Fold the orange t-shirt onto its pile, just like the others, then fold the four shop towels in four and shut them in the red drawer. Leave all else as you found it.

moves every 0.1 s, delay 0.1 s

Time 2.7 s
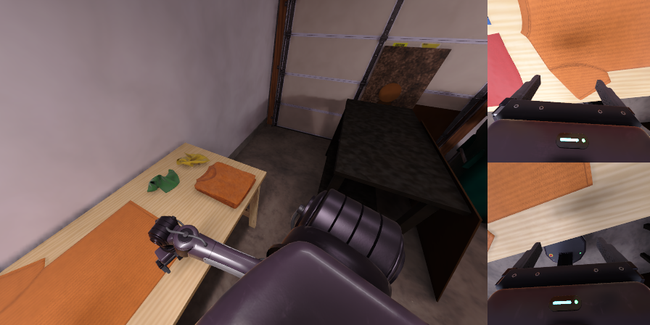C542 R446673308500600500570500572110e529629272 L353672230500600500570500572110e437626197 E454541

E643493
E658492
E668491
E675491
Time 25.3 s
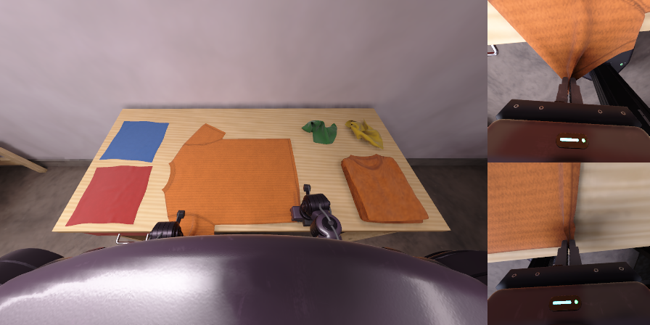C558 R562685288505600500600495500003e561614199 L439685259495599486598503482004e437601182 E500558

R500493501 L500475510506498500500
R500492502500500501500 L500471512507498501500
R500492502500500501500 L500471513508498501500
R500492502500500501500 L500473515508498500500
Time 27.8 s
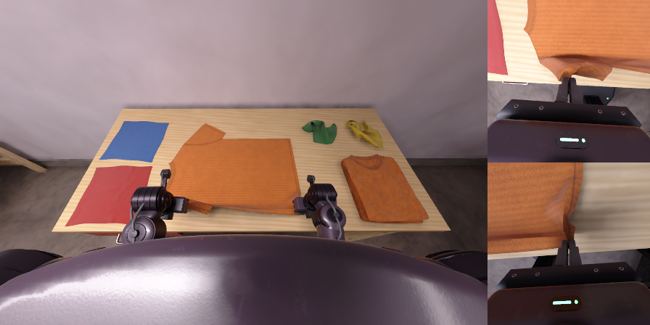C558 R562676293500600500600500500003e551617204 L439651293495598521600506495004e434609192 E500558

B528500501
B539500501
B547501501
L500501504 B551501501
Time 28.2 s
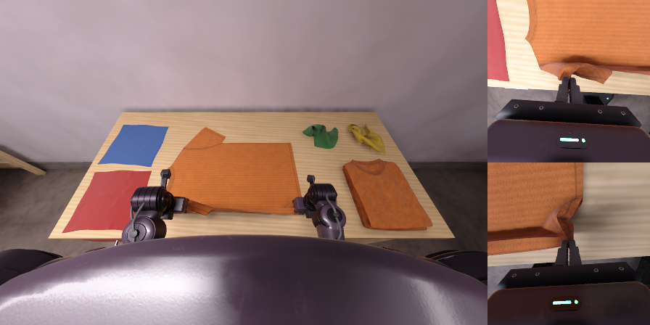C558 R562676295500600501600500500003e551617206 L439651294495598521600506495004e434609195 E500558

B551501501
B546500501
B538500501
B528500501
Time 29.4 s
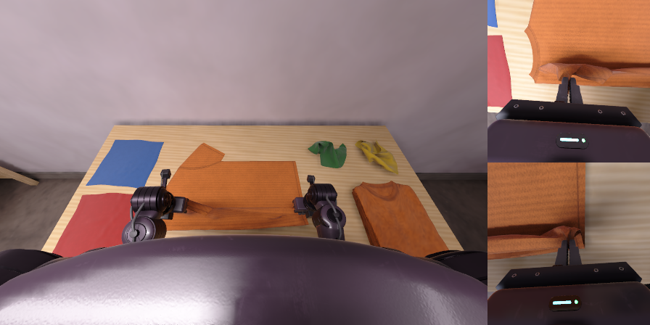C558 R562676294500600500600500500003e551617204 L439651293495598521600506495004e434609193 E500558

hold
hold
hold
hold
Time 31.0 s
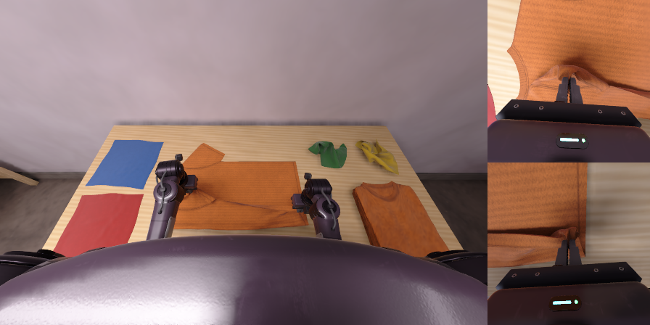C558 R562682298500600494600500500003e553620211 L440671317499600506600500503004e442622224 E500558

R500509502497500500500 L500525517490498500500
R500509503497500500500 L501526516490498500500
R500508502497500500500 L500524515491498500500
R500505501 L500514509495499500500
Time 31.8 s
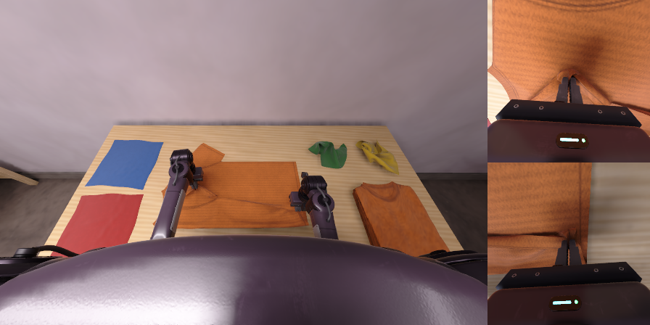C558 R562687299500599488600500499003e554621216 L440686327500599486600501508004e442622245 E500558

hold
hold
L500500500
hold
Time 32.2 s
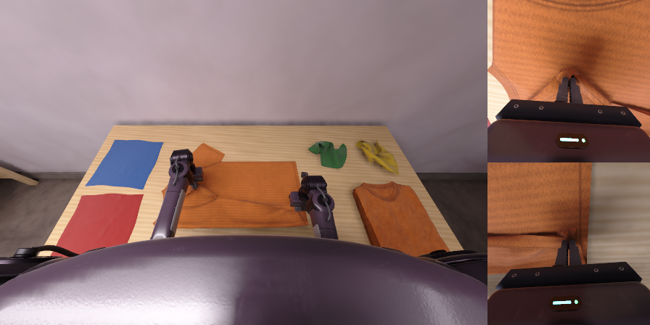C558 R562687299500599488600500499003e554621216 L440686327500599486600501508004e442622245 E500558

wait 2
R500499499500500500540
R500499499500500500540
R500500499500500500540
R500500499500500500540
R500499499500500500540
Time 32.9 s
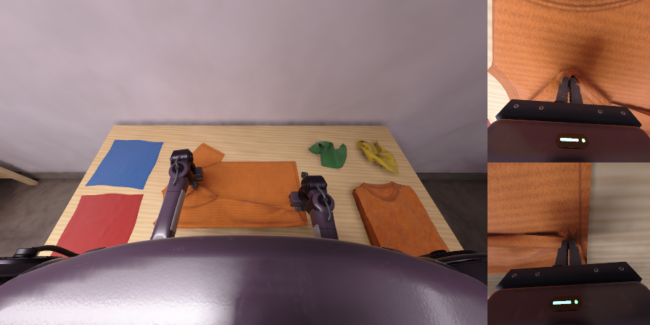C558 R562687299500599488600500499003e554621216 L440686328500599486600501508004e442622245 E500558

R500499500500500500530
hold
hold
hold
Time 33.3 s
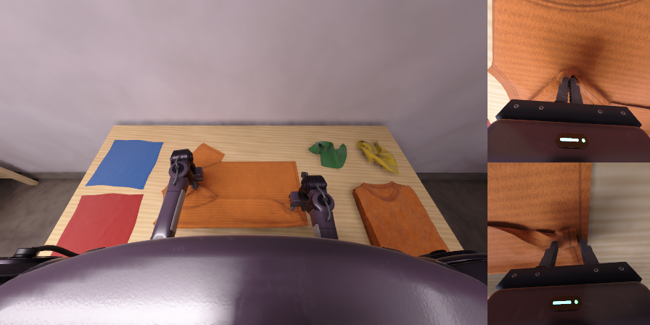C558 R562687300500599488600500499044e554621217 L440686328500599486600501508004e442622245 E500558

hold
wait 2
R500497511503500500500
R500494523506499500500
R500492524505496501500
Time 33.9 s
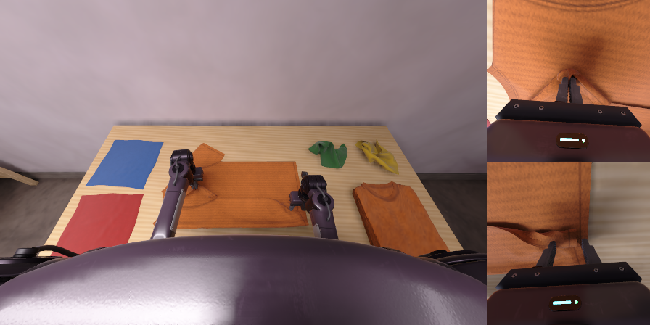C558 R562686302500599490600500499050e554621218 L440686328500599486600501508004e442622245 E500558

R500491518504492501500
R500491511503488500500
R500490507503485500500
R500490505503484500500
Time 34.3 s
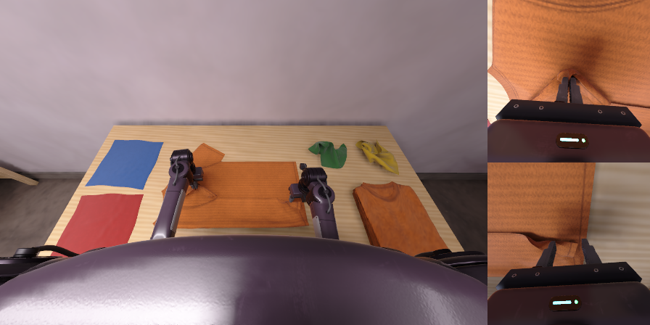C558 R562683310500600496599500511050e554622222 L440686328500599486600501508004e442622245 E500558

R500490505502485501500
R500490505502485501500
R500491505502485500500
R500494503501491500500
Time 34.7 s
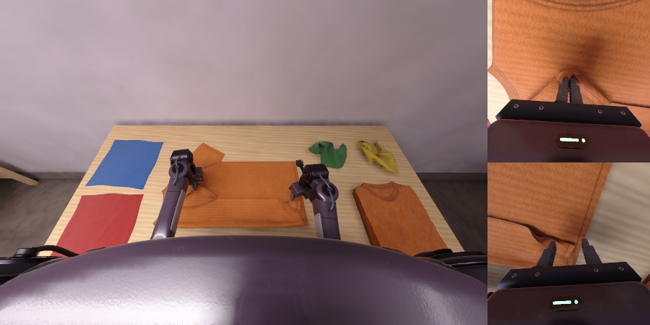C558 R562679313500600499595501531050e553622223 L440686328500599486600501508004e442622245 E500558

R500497500500497500500
R500499499
hold
R499500499500499500490
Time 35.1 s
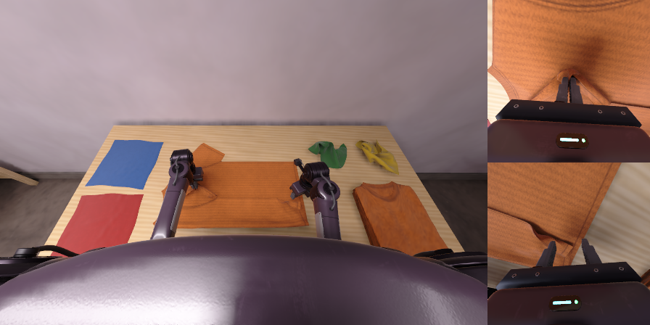C558 R562677314500600500591500542050e553622224 L440686328500599486600501508004e442622245 E500558

R494500498500492500500
R488501498500485500500
R485501497500482500500
R485501497500482500500
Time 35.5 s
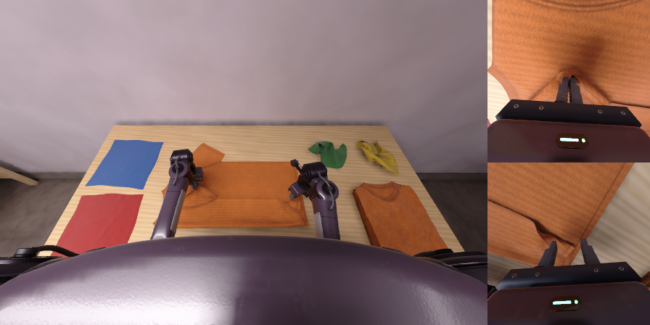C558 R559677313500600500585500552040e553622224 L440686328500599486600501508004e442622245 E500558

R485501497500482500500
R486501497500482500500
R486501497500481500500
R485501497500481500500
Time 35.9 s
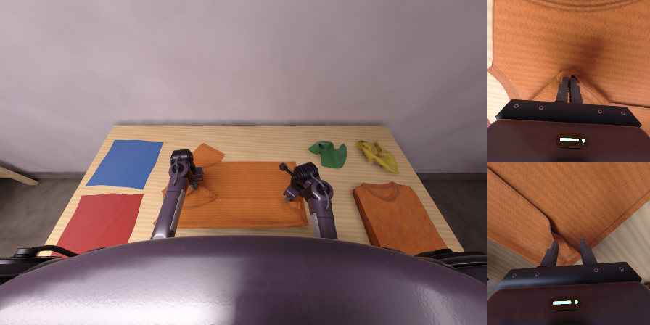C558 R553678312500600500567500574040e553622223 L440686328500599486600501508004e442622245 E500558

R485501497500482501500
R486501497500482501500
R485502497501482500500
R485502497501482500500
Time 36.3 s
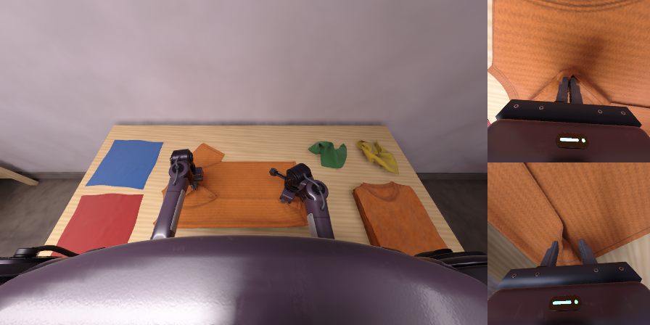C558 R546679312500600500544500590040e553622223 L440686328500599486600501508004e442622245 E500558

R487504497500482500500
R489508498500482500500
R492518499500481500500
R495525499500483500500
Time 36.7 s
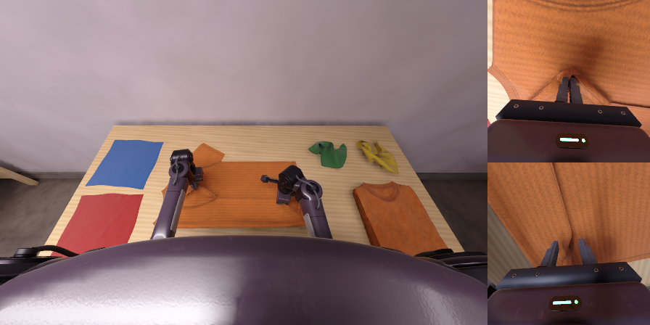C558 R541681311500600500517500599040e556623224 L440686328500599486600501508004e442622245 E500558

R498518499500490500500
hold
hold
hold
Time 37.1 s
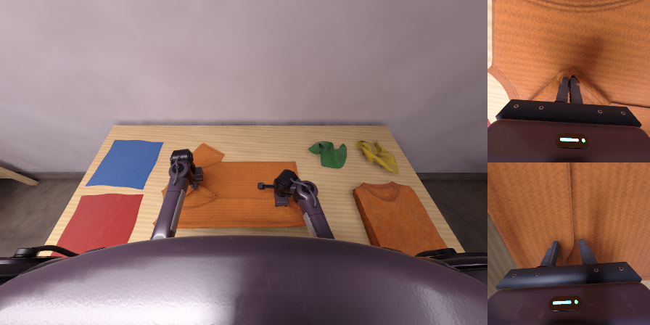C558 R539689311500600500501500600040e561623227 L440686328500599486600501508004e442622245 E500558

hold
hold
R507500500
R513500501
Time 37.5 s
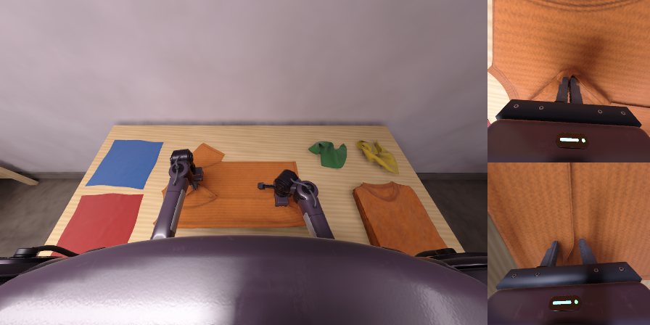C558 R539688311500600500501500600040e561623227 L440686328500599486600501508004e442622245 E500558

R515500501
R515500501
R515500501500499500500
R515500501
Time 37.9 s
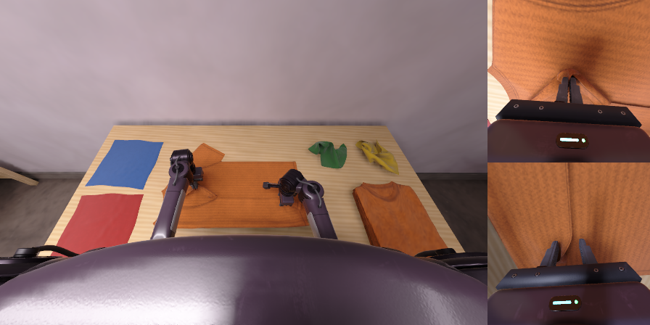C558 R545689311500600500501500600040e560623226 L440686328500599486600501508004e442622245 E500558

R515499501
R516499500
R516499500
R515499500
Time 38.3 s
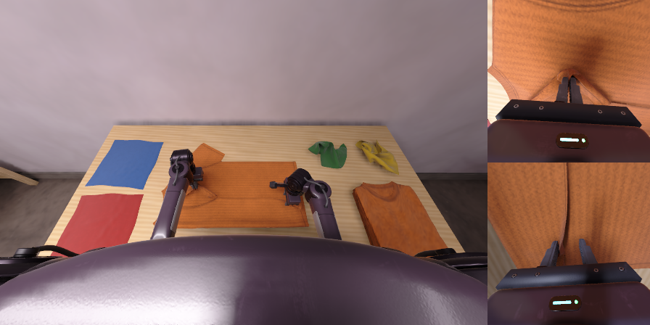C558 R552689312500600500500500600040e560623226 L440686328500599486600501508004e442622245 E500558

R515499500
R515500499
R515500499
R515499500
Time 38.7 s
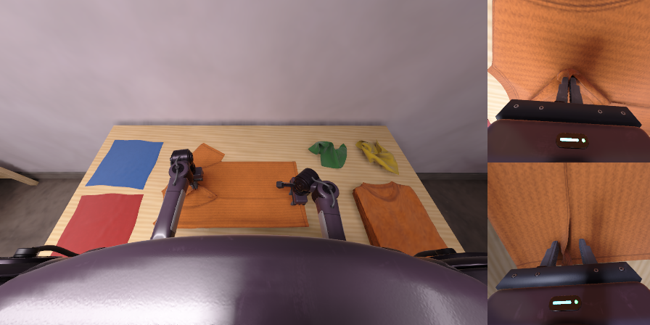C558 R559689312500600500500500600040e560623227 L440686328500599486600501508004e442622245 E500558

R509499500
hold
hold
hold
R500500499500500500494
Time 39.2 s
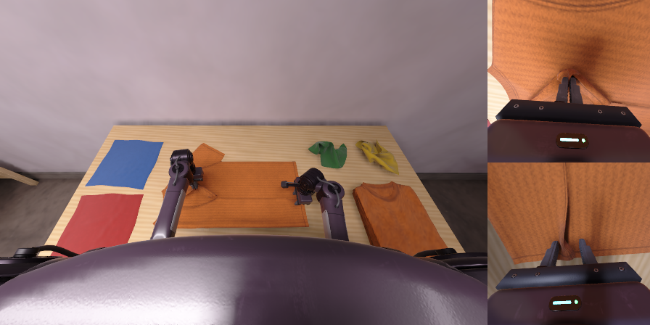C558 R563689312500600500500500600040e560623227 L440686328500599486600501508004e442622245 E500558

hold
hold
R500499499
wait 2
R500499499500500500494
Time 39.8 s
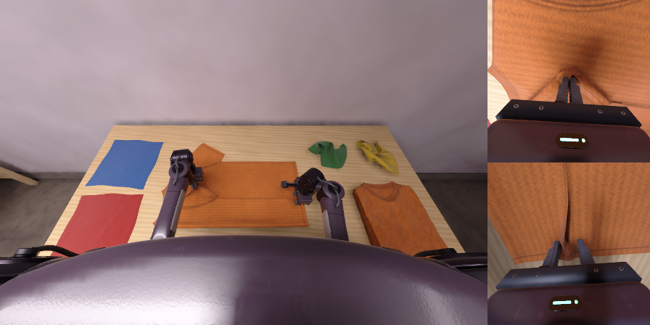C558 R563689312500600500500500600034e560623227 L440686328500599486600501508004e442622245 E500558

hold
hold
R500500499500500500494
hold
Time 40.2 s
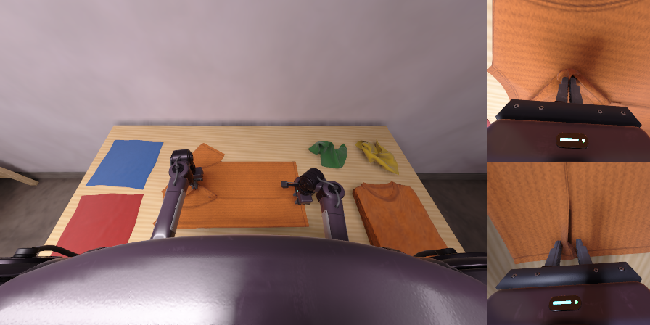C558 R563689312500600500500500600023e559623227 L440686328500599486600501508004e442622245 E500558

R500499499500500500492
hold
hold
hold
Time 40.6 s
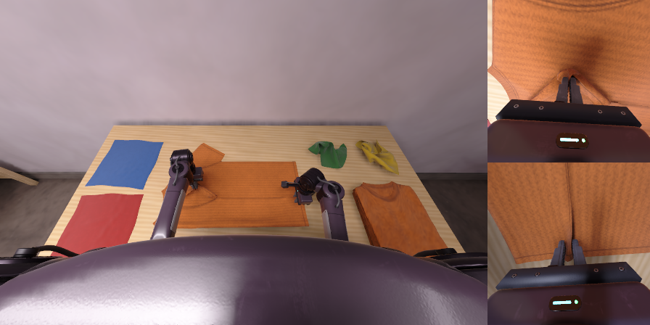C558 R563689312500600500500500600014e559623227 L440686328500599486600501508004e442622245 E500558

R500500500501500500495
hold
hold
hold
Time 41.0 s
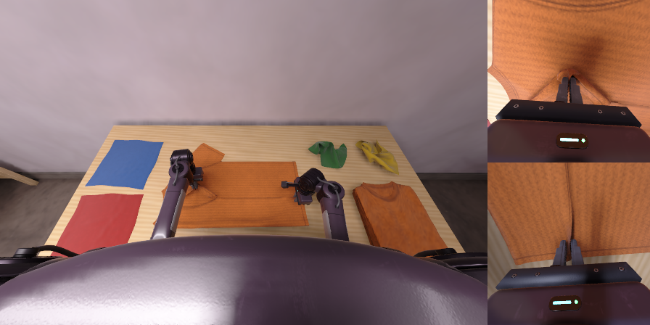C558 R563689312500600501500499600009e560623227 L440686328500599486600501508004e442622245 E500558

R500499499500500500495
hold
hold
R499500499
hold
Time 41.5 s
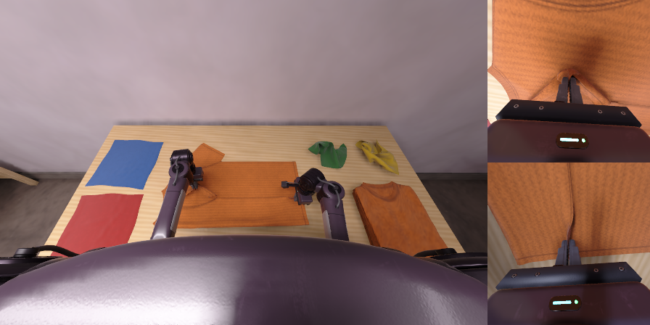C558 R563689312500600501500499600003e560623227 L440686328500599486600501508004e442622245 E500558

hold
hold
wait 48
Re494500497
hold
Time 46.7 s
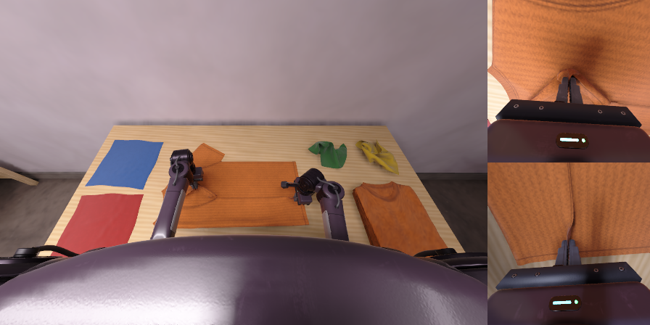C558 R563689312500600501500499600003e560623227 L440686328500599486600501508004e442622245 E500558

Re494499495
hold
Re495499495
hold
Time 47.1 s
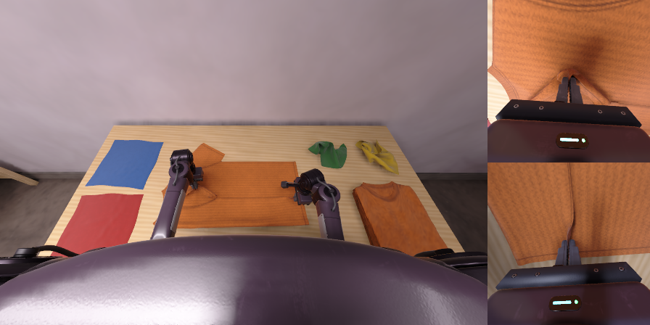C558 R562689312500600500500500600003e557623225 L440686328500599486600501508004e442622245 E500558

R500499499
Re497500499
R500497498 L500496497501500500500
R500491492 L500488490505500500500
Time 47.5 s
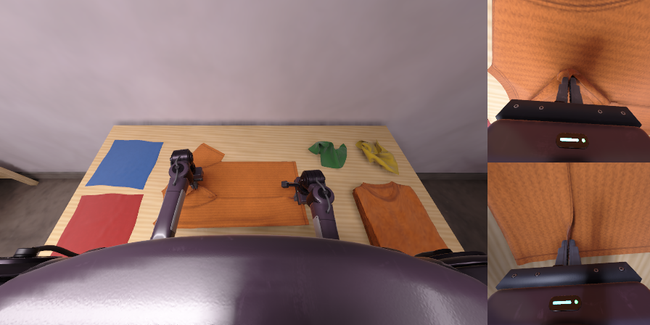C558 R562689312500600500500500600003e555622223 L440686327500599487600501508004e442622245 E500558

R501486488 L500480482509501500500
R501483487 L500476479510502500500
R501483487 L500476479510502500500
R501485487 L500478480509502500500
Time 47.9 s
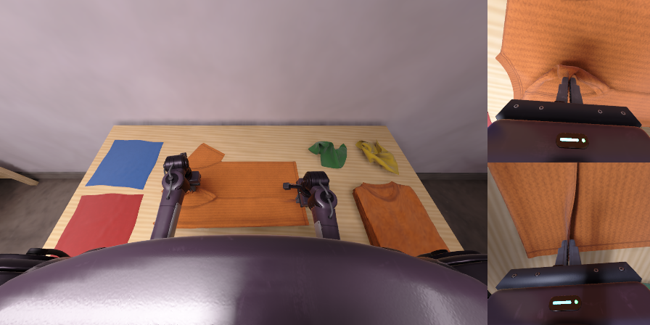C558 R563682308500600501500499600003e554622219 L440677321500600499600500506004e442623233 E500558

R500487486 L500479480508502501500
R500488485e500496487 L500478479507502501500
R500488484 L500478478506502501500
R500489483 L500478477506502501500
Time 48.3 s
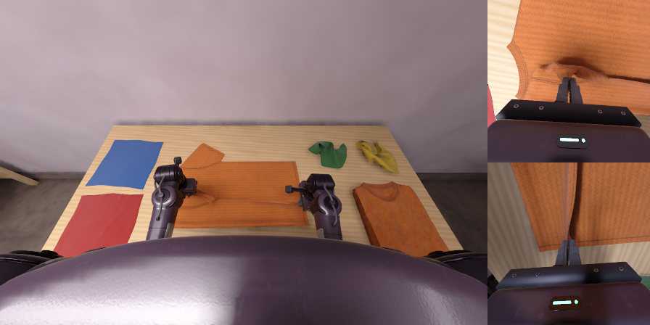C558 R563677302500600501500499600003e553620213 L440668312499599512600500503004e442621217 E500558

R501490482 L500479477506502501500
R501490481 L500481476504502501500
R500491478 L500483474502501500500
R499494474 L500487471499500500500
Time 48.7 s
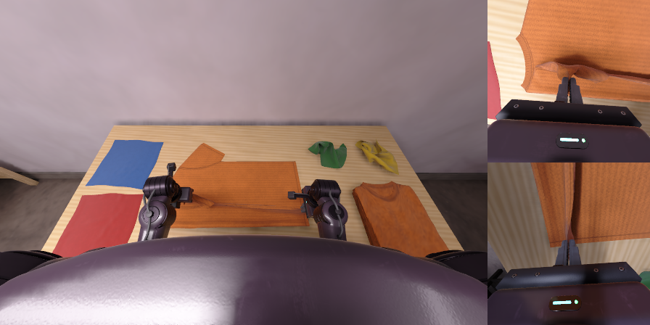C558 R563673296500600501500499600003e551617206 L440660303498598519600502500004e440616203 E500558

R500496471 L500490469496500500500
R501496470 L500491468495500500500
R500497471499500500500 L500493467495500500500
R500501472498500500500 L500498466493500500500
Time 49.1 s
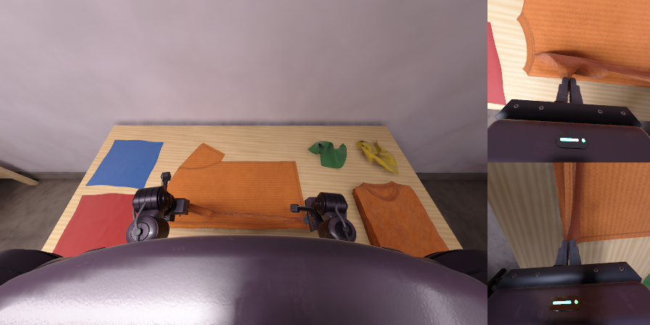C558 R563671284500600501500499600003e548611194 L440655290498599515600502500004e440610193 E500558

R500505473497500500500 L500502466490500500500
R500507473496500500500 L500505466489500500500
R500506477 L500505471490500500500
R500503487498500500500 L500503484
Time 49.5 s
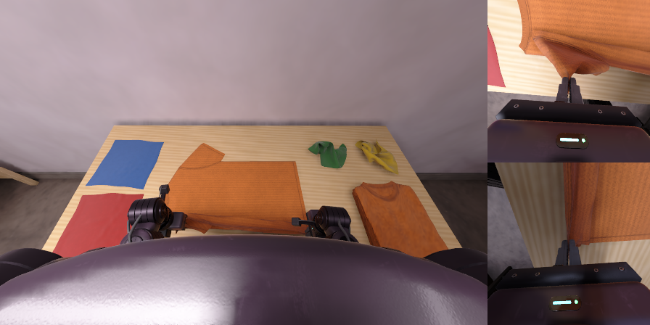C558 R563673271500600496500504600003e546605186 L440656274498600500600502499004e439603185 E500558

L500500495498500500500
hold
hold
hold
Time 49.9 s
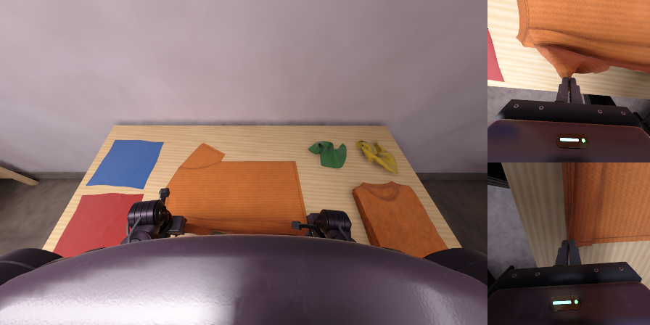C558 R563673269500600495500505600003e546603184 L440656272498600497600502499004e438602183 E500558

hold
hold
hold
hold
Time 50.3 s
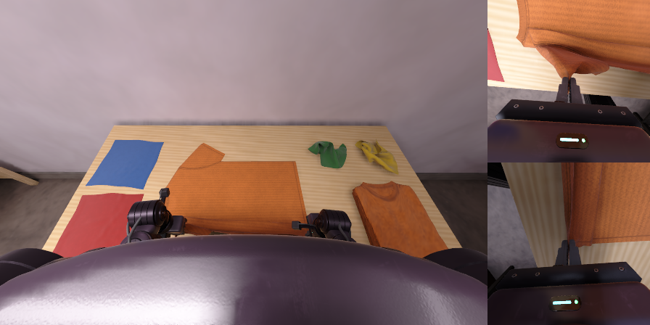C558 R563673269500600495500505600003e546603184 L440656272498600497600502499004e438602184 E500558

hold
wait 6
R500500501 B499500500
R501500503 B497500500
R501500505 B495500500
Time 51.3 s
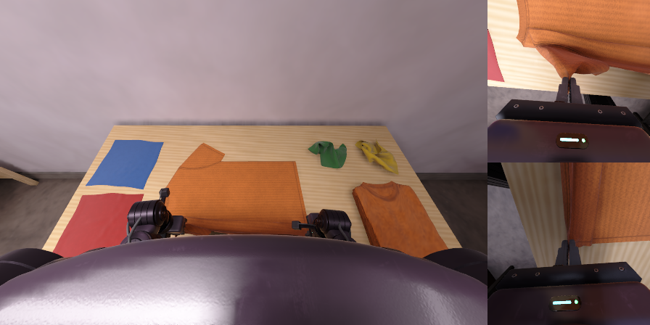C558 R563673269500600495500505600003e546603184 L440656272498600497600502499004e438602183 E500558

R500500506 B493500500
R500499507 B491500500
R500499509 B489500500
R500500511 B488500500
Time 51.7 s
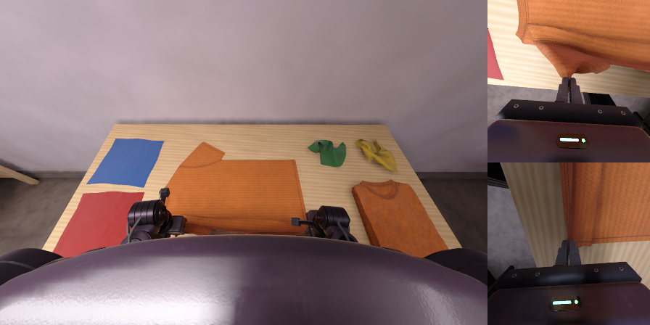C558 R563673272500600495500505600003e547606187 L440656272498600497600502499004e438602183 E500558

R501500512 B487501500
R501499513 B487501500
R500500514 B486500500
R500500515 B485500500
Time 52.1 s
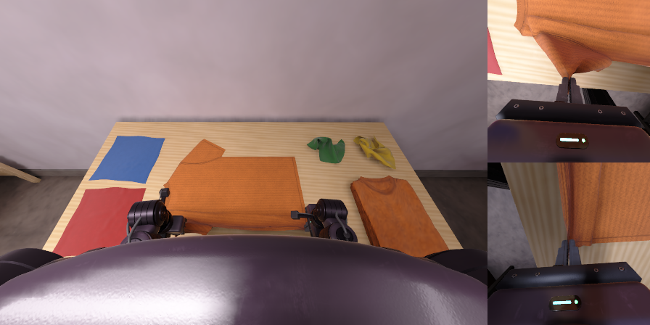C558 R563673277500600495500505600003e548609192 L440656272498600497600502499004e438602183 E500558

R501500515 L501500499 B484500501
R501499515 B484500501
R500499515 B484500500
R500500514 B484501500
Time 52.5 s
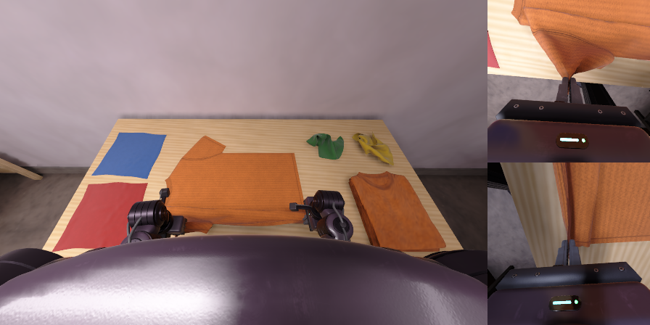C558 R563673284500600495500505600003e549614198 L440656271498600497600502499004e438602183 E500558

R500500514 B485501500
R500499514 B486500500
R501499513 B487500500
R502500511 B488500500
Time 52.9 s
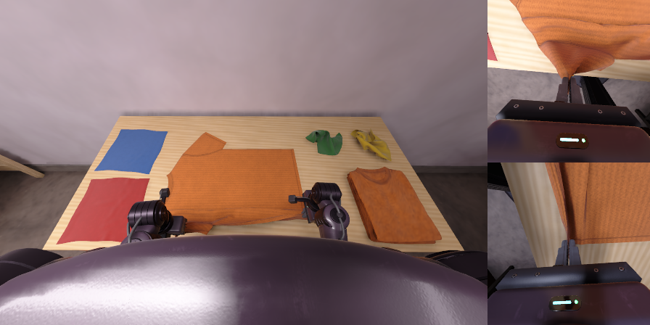C558 R564673291500600495500505600003e551617205 L440656272499600497600501499004e438602183 E500558

R501500510 B489500500
R500499509 B490500500
R500500507 B492501500
R500499505 B494501500
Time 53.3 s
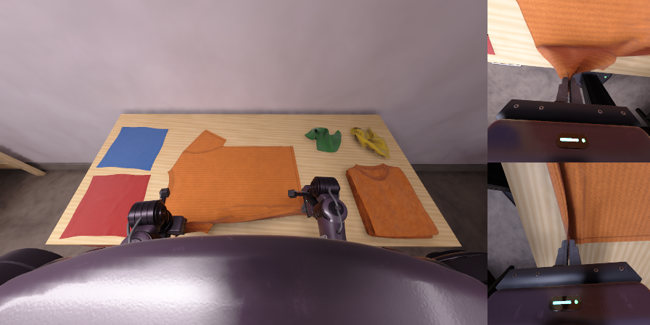C558 R564673296500600495500505600003e551619209 L440656271498600497600502499004e438602183 E500558

R500499503500501500500 B496500500
R500500502
hold
hold
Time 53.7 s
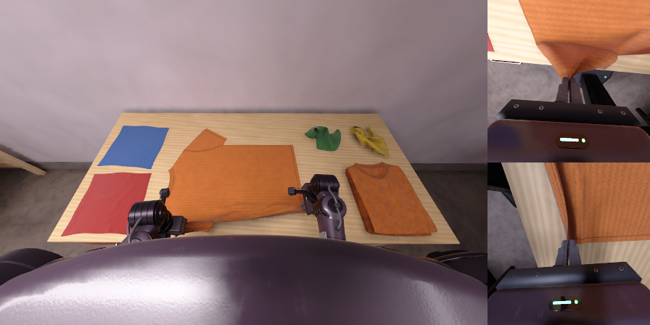C558 R564673297500600495501505600003e552619211 L440656272499600497600501499004e438602183 E500558

hold
hold
hold
hold
hold
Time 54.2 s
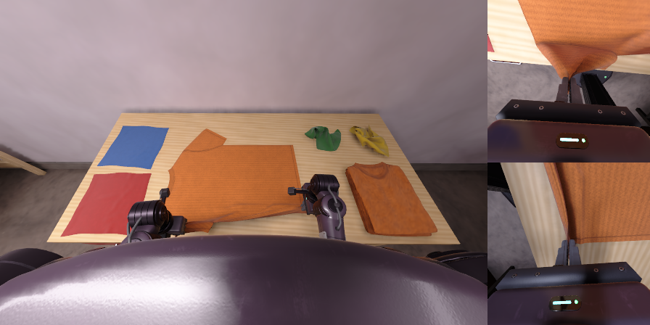C558 R564673297500600495501505600003e552619211 L440656271498600497600501499004e438602183 E500558

R500502490
R500503481
R499504478
R499503480
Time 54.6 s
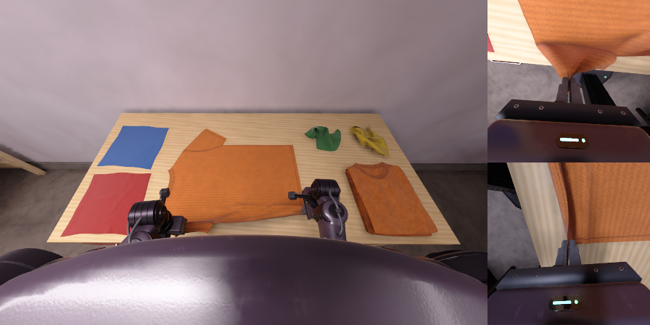C558 R564674292500600495501505600003e551618207 L440656271498600497600502499004e438602183 E500558

R500502487
hold
hold
hold
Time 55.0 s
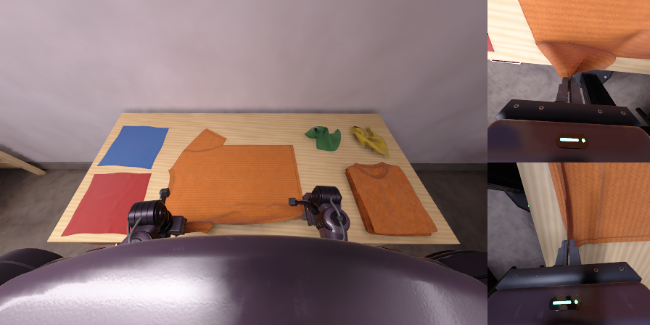C558 R564675288500600495501505600003e550616202 L440656272498600497600502499004e438602183 E500558

hold
hold
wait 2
R500498505 L500498514504500500500
R500496511 L500495530509500500500
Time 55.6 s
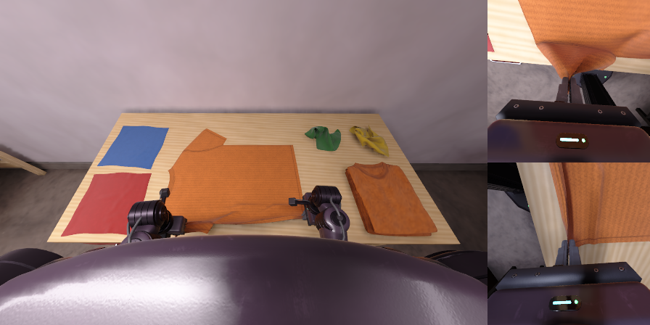C558 R564675288500600495501505600003e550616202 L440656271498600497600502499004e438602183 E500558

R500495514 L501494536510500500500
R500494515 L501495536510500500500
R500495514499500500500 L500497535509500500500
R500497514498500500500 L500499534507500500500
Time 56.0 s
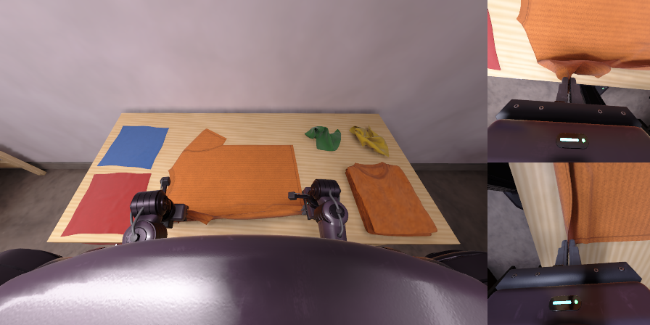C558 R564673294500600495501505600003e551618207 L440654286499599510600501499004e439608190 E500558

R500498514498500500500 L501500533505500500500
R500499515498500500500 L501501533505500500500
R500499515498500500500 L500502533505500500500
R500499515497500500500 L500503532504500500500
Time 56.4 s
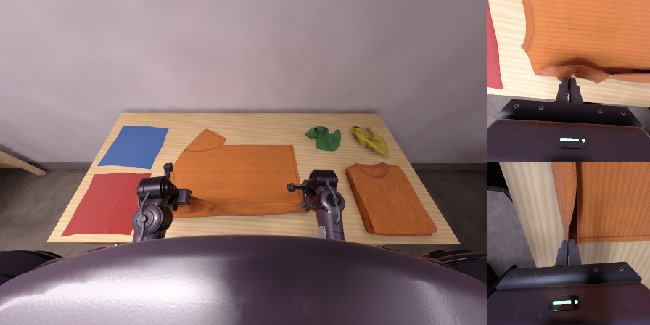C558 R564673301500600492501508600003e552621216 L441655301499598519600501499004e440615202 E500558

R500502513496500500500 L500507530501500500500
R500505512496500500500 L500513528498500500500
R500507512496500500500 L500515527497500499500
R500506512496500500500 L500515527497500499500
